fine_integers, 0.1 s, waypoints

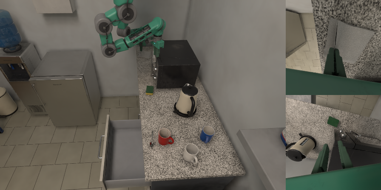R 215 -190 1266, 0 0 -100, -44 90 0, 28. L 136 474 941, -2 0 -100, 97 -24 -2, 2. Base. Camera 29 -1355 1953, 5 73 -69, 100 -6 1
21477,-18978,126634,7075,-30599,6,2762,13578,47400,94131,-24615,-19332,190,200,0,0,0

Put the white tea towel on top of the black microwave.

21505,-19022,126639,6869,-30672,-24,2762,13691,47378,94390,-24539,-19297,141,135,29,-42,5
